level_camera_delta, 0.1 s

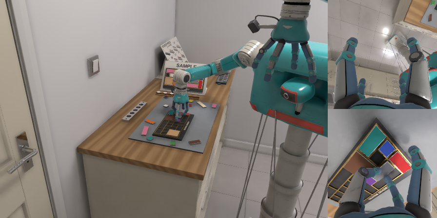R 101 651 1310, 0 100 1, 95 0 -31, 13, tips 0 -12 123, 75 0 121, 0 14 123, -77 0 121. L 298 194 639, 0 100 0, -69 0 73, 126, tips 0 73 123, 73 0 123, 0 -73 123, -73 0 123. Base. Camera 695, 1 43 90, 100 -2 0

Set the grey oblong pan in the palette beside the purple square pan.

R500504500500500500487t500507496i501500500m500490495r500500500 L500500500 B500500500
